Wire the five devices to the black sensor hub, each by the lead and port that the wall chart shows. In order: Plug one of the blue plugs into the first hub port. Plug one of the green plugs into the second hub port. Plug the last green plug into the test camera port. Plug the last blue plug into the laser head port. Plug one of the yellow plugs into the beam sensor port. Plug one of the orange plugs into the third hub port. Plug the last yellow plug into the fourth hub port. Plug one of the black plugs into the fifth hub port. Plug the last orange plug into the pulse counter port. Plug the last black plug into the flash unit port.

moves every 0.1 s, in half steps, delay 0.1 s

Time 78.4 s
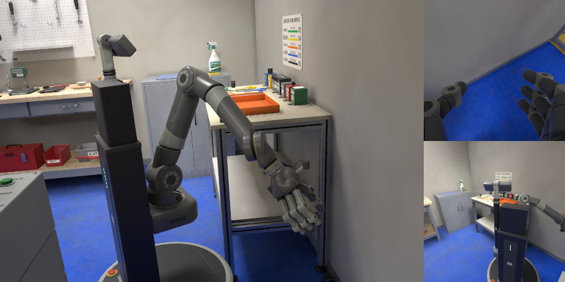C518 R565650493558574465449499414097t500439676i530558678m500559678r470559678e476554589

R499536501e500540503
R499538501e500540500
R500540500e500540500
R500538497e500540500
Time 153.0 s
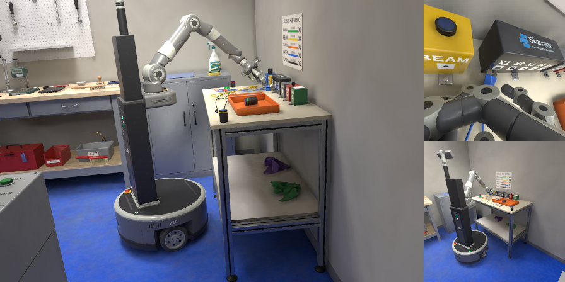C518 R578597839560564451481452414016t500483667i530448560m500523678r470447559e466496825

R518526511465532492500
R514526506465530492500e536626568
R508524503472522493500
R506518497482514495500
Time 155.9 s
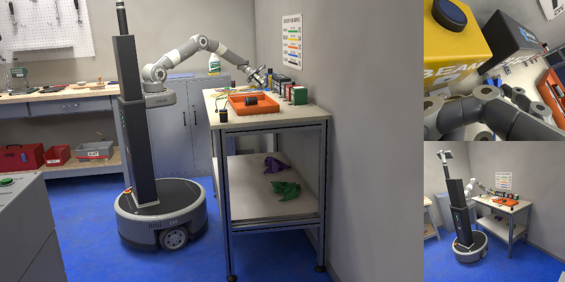C518 R580603840545546424456438436000t500504660i530448560m500520679r470447559e475525844

R478478493533502497500
R478482493537502496500
R480484494537504496500
R485486495535504497500
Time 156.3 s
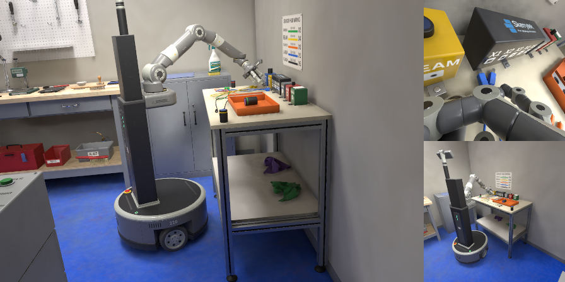C518 R575598839546561436453455424000t500504660i530448560m500520679r470447559e471508835

R492490497527502500500
R496494498514500501500
R497498500506500500500
hold
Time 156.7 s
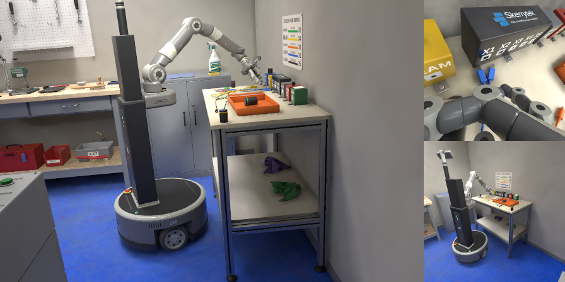C518 R573596838546571448451471418000t500504660i530448560m500520679r470447559e469499826

hold
hold
hold
Rt500503502m500503499
Rt500484505
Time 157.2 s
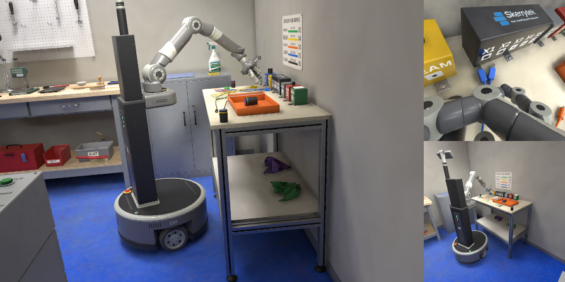C518 R573596838546572448451472417000t500504660i530448560m500520679r470447559e469499826

Rt500484505
hold
Rt500488502
hold
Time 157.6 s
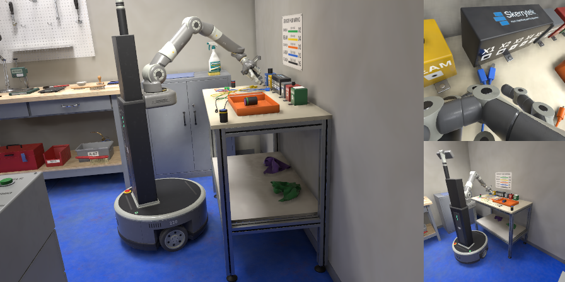C518 R573596838546572448451472417008t500491665i530448560m500522678r470447559e469499826

hold
hold
hold
R520504498501490501500
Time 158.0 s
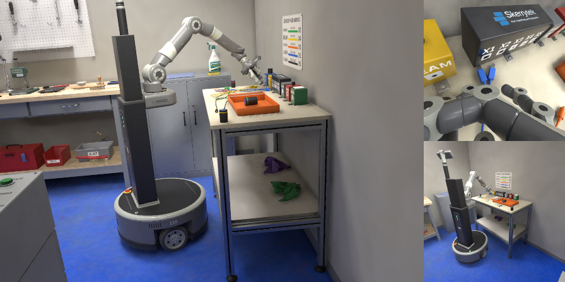C518 R573596838546572448451472417015t500484666i530448560m500523678r470447559e469499826

R537508496501478501500t500500501
R546512493504470502500e515494467
R546514493504466502500e514492460
R537516493504466502500
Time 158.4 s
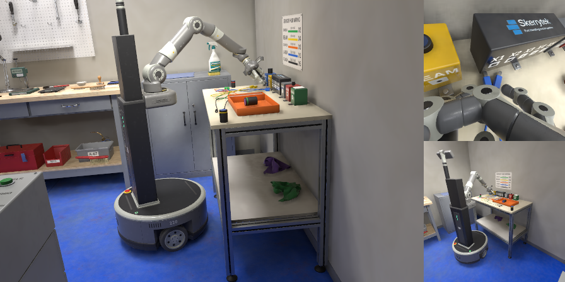C518 R579598838552573456463473411016t500483667i530448560m500523678r470447559e471499822

R528518495506466500500
R519516496506470500500
R510514496504478502500
R506514500503488500500
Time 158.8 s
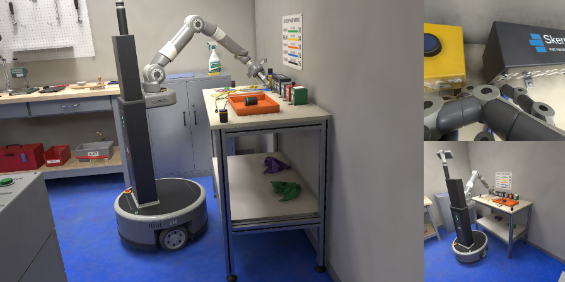C518 R586602837560575471486475404016t500483667i530448560m500523678r470447559e473497815

R503514500
R501512499500502500500
R500508500500504500500
R497508500500506500500m500500501
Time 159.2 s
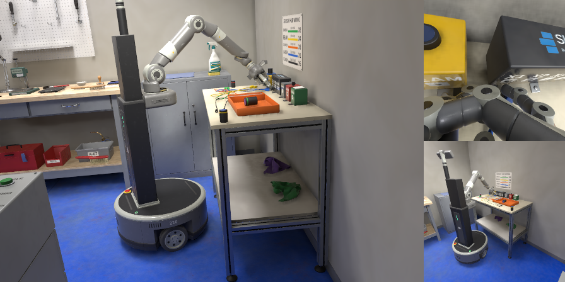C518 R587604837561575475490476404016t500483667i530448560m500522678r470447559e473497814

R496506498500508500500
R494504500500512500500m500501502
R491504502500516500500m500501501
R490502504500516500500
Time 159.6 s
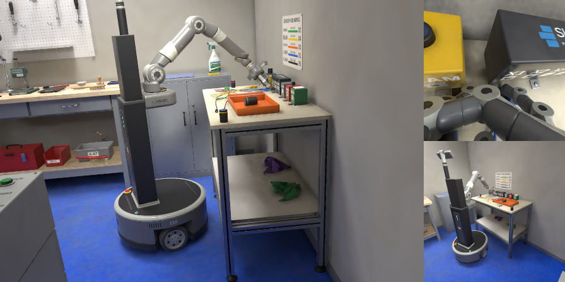C518 R586606837559575471484476404016t500483667i530448560m500523679r470447559e474499816

R490502504500514500500t500500497m500500499
R491500502500512500500t500497497
R493500501500510500500t500494498m500499498
R497500500500506500500t500499499
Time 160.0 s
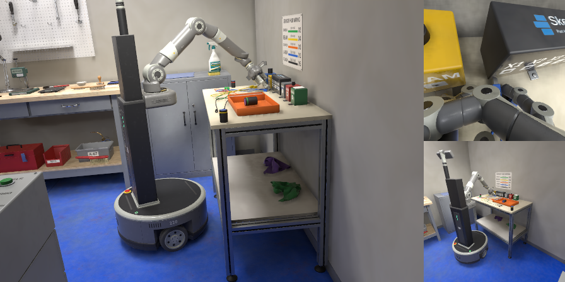C518 R584606837556575465474476407016t500484665i530448560m500523679r470447559e474500819

Rt500502501
Rt500503502m500501501
hold
Rt500500502
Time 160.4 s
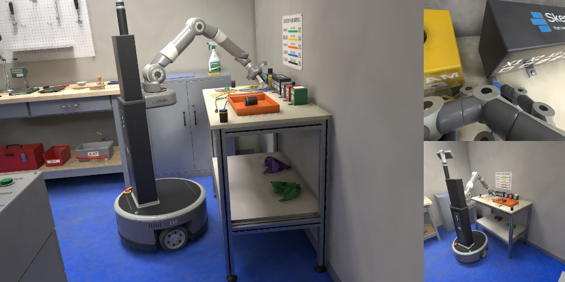C518 R584606837555575463471476407016t500483665i530448560m500522677r470447559e474501820

R500502500t500502499
R500504500t500503496
Rt500501496
Rt500501497m500499500
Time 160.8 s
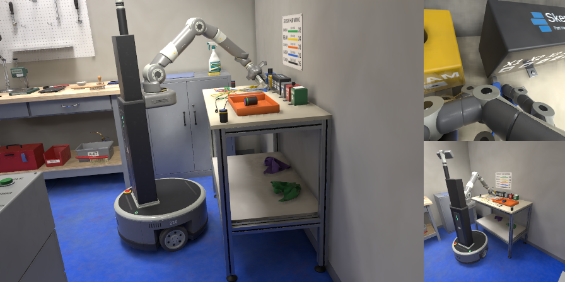C518 R584606838555575463471476407015t500485665i530448560m500523678r470447559e474501820

Rt500499501
hold
Rt500512500m500501500
Rt500515497m500491500
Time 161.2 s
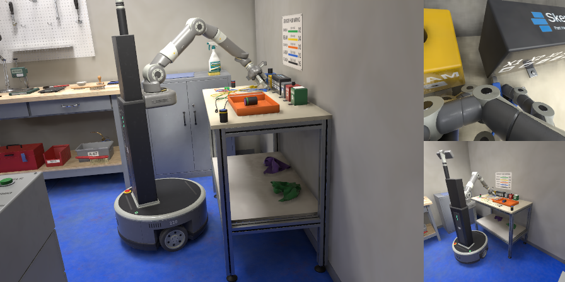C518 R584606838555575463471476407014t500485664i530448560m500523678r470447559e474501820

Rt500517495m500490500
Rt500518491m500490500
Rt500520488m500487498
Rt500520488
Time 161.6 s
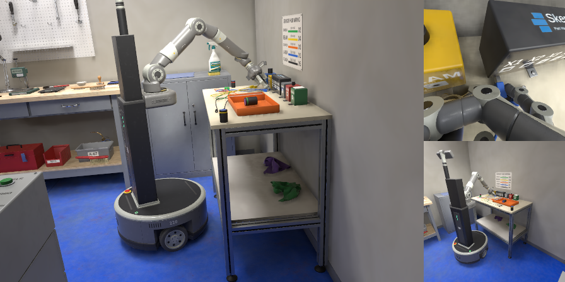C518 R584606838555575463471476407008t500497663i530448560m500528682r470447559e474501820

Rt500517489
R500504497t500511491
Rt500505494
hold
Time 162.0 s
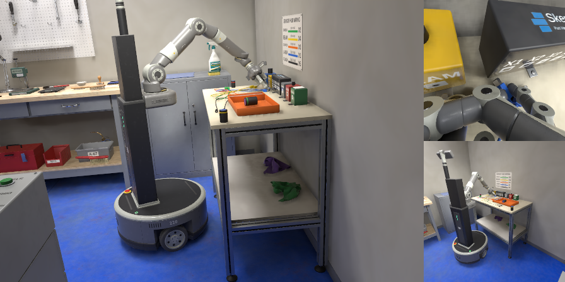C518 R584606838555575463471475407000t500510654i530448560m500533684r470447559e474501820

Rt500484514m500485496
Rt500485514m500491498
R498506504t500480515m500491498
Rt500474516
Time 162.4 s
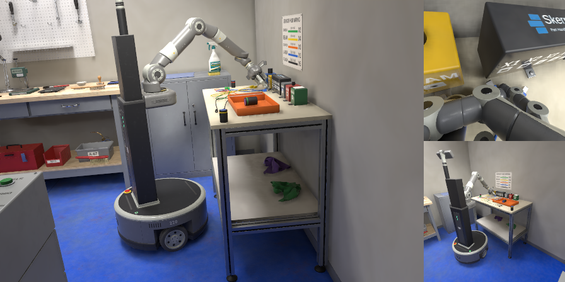C518 R584605837555575463471475408000t500506658i530448560m500517680r470447559e474501820

Rt500475514m500493498
Rt500477512
Rt500481508m500493498
R501514507499496501500t500485504m500492498
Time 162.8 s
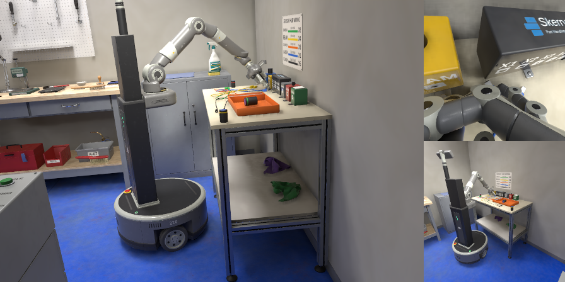C518 R584604837555575463471476407000t500498662i530448560m500515680r470447559e474500820

R498508507499494501500t500489500m500491498
R490498504501490501500t500493499
R482486498501486501500t500502496
R468474494500486500500t500512494
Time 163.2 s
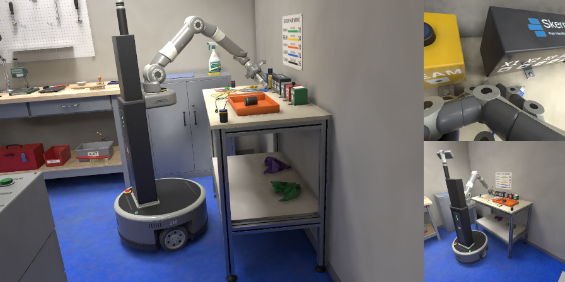C518 R582603838557575466477475406000t500489661i530448560m500509679r470447559e472498819

R452470492500486500500t500511494
R448476494500488500500t500508496
R459484494e470470479
R480494496e489486485
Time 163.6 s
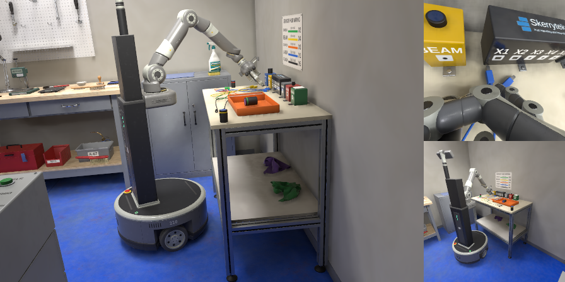C518 R572597837560575472486475404000t500499655i530448560m500509679r470447559e463489814

Re499496496
R501500501501500501500
hold
hold
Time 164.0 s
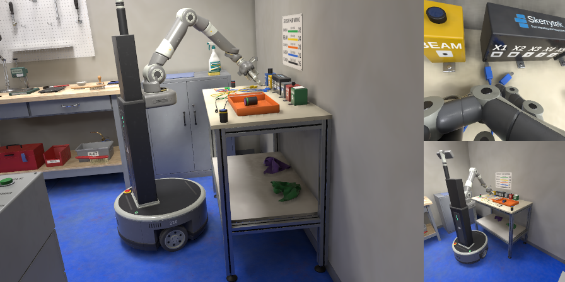C518 R571597836560575473486476404000t500500656i530448560m500509679r470447559e462487812

Rt500494502m500508499
Rt500486506
Rt500486507m500508499
Rt500489506m500509500
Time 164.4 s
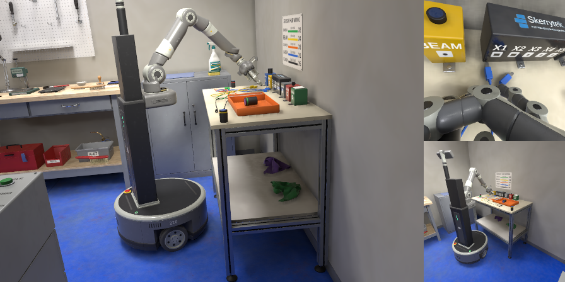C518 R571597836560575472486476404000t500493659i530448560m500515678r470447559e462487812

Rt500494504
Rt500497503
Rt500498503
Rt500498503
hold
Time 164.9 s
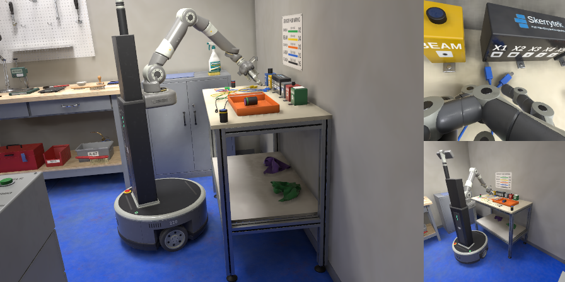C518 R571597836560575472486476404016t500483666i530448560m500523679r470447559e462487812

hold
R514506501500498500500
R531512501
R538518500500496500500
R538520500500494500500
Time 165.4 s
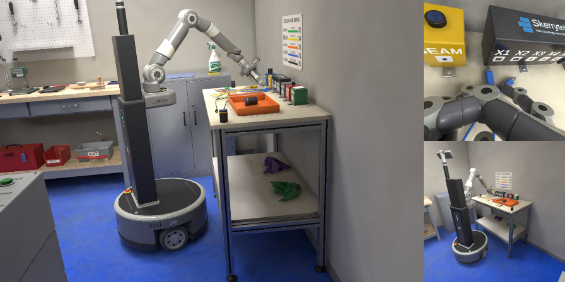C518 R575599836560575473487476404017t500483667i530448560m500523679r470447559e464489813

R530520500500494497500
R521520502500496497500
R513518502500496500500
R506514500
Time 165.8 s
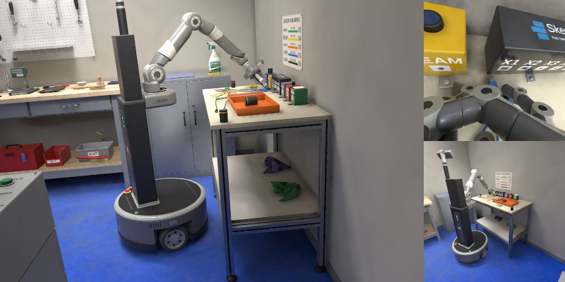C518 R581603837561575475491475404017t500483667i530448560m500523679r470447559e469493814

R501512499
R501508501
hold
Rt500501498
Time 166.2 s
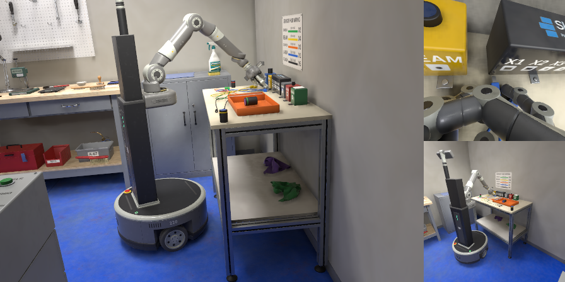C518 R582606837561575475492475403016t500483667i530448560m500523679r470447559e471495814

Rt500501497
Rt500501497
Rt500512499m500494500
Rt500514500
Rt500512501
Rt500516497m500490497
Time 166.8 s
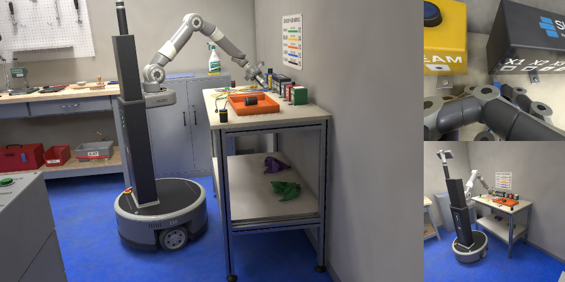C518 R582606837561575476492475403009t500490665i530448560m500522680r470447559e471495814

Rt500520492m500483494
Rt500522487
Rt500518489
Rt500512492
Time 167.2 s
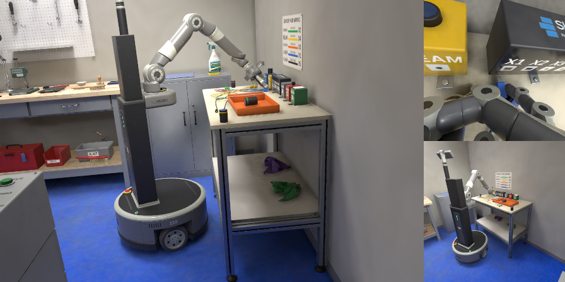C518 R582606837561575476492475403007t500498667i530448560m500529681r470447559e471495814

Rt500507494
hold
hold
hold
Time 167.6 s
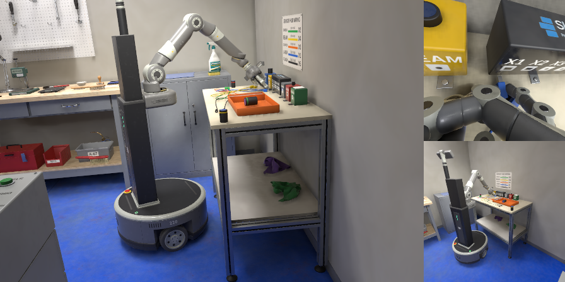C518 R582606837561575476492475403007t500498667i530448560m500529681r470447559e471495814

R499492499
R497482497
R492470488500508500500
R487464480500518500500
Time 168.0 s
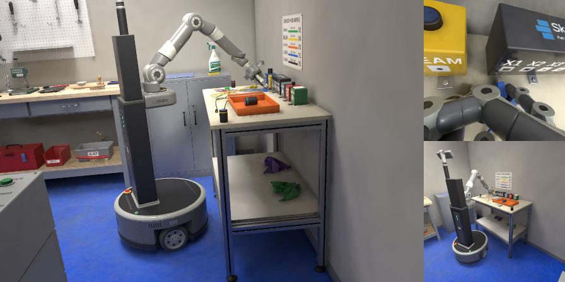C518 R582604836562575476491476403007t500497667i530448560m500528681r470447559e470494814

R483462472500532500500
R479466462500546500500
R478474455499558499500
R474482448499568499500
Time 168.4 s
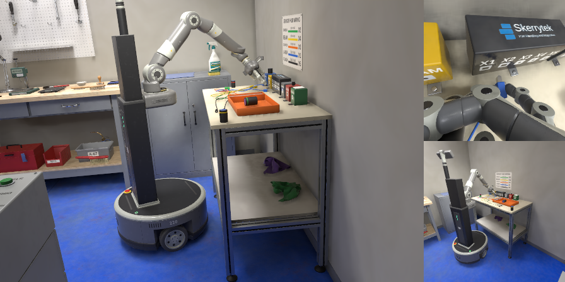C518 R578596830555575462469476408007t500497667i530448560m500528681r470447559e467492814

R470492441499576499500e532538522
R469498434499582501500
R466506428499586501500
R465516429497584500500
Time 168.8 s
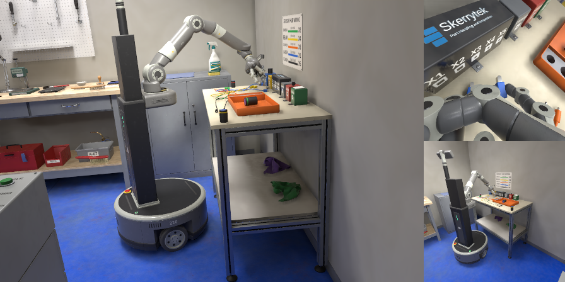C518 R571593816527575439425477438007t500497667i530448560m500528681r470447559e473499819

R467534435497570500500
R474550445499552501500
R483546467499528501500
R492532488
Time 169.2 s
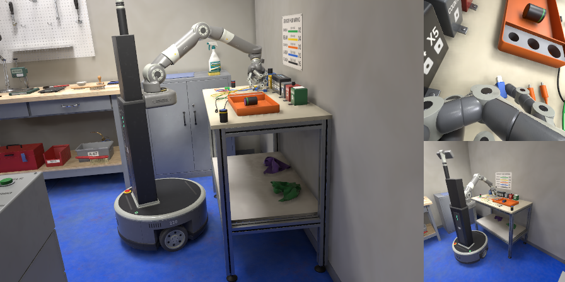C518 R563600802493574434404477485007t500497667i530448560m500528681r470447559e482510819

R497520497499502501500
R500512497
R501506499
hold
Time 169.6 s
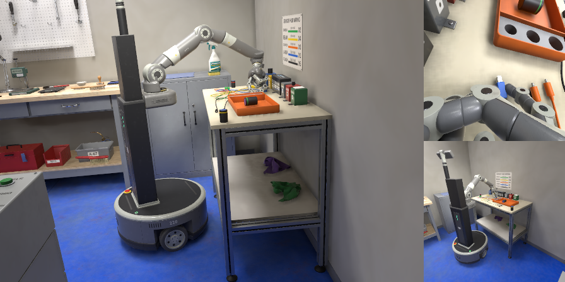C518 R562605800489574433404476489007t500497667i530448560m500528681r470447559e484513820

hold
hold
Rt500481505m500504500
Rt500486502m500507499
Rt500488500m500508498
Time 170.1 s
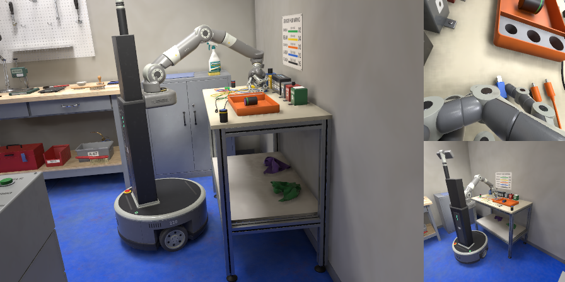C518 R562605800489574433404476489009t500495667i530448560m500527681r470447559e484513820

Rt500488499m500506498
Rt500488499m500500498
Rt500491499
Rt500489498m500498500
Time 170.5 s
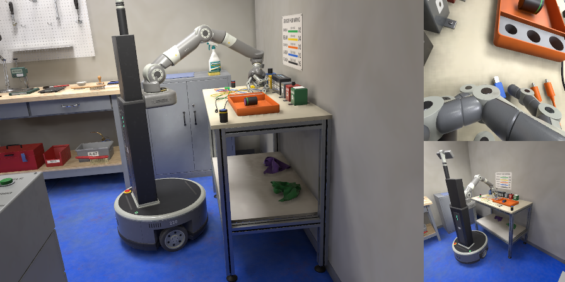C518 R562605800489574433404476489032t500479667i530448560m500534679r470447559e484513820

Rt500488498
Rt500489497
Rt500496497
Rt500506496
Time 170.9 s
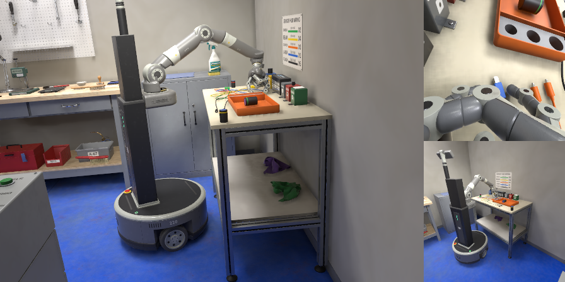C518 R562605800490574433403476489041t500469665i530448560m500533678r470447559e484513820

Rt500511497
R499498501
R493494510
R486486521
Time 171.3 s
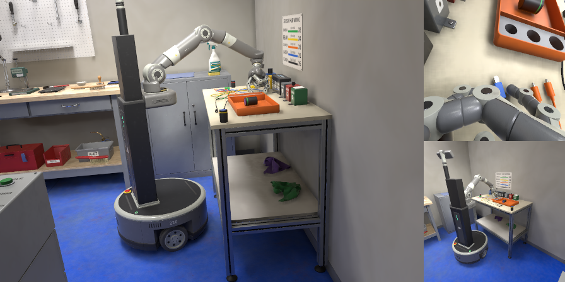C518 R562605801489574433404476489034t500476661i530448560m500532678r470447559e484513820

R479476530501500499500
R477470534503500500500e483476502
R480466529
R486468521501500501500
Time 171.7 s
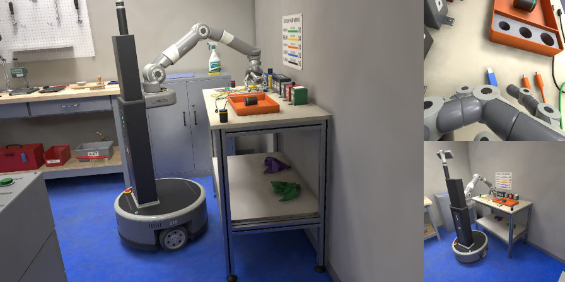C518 R558601807490575434403477488031t500478661i530448560m500532678r470447559e480509821

R491476511
R496482504
hold
hold
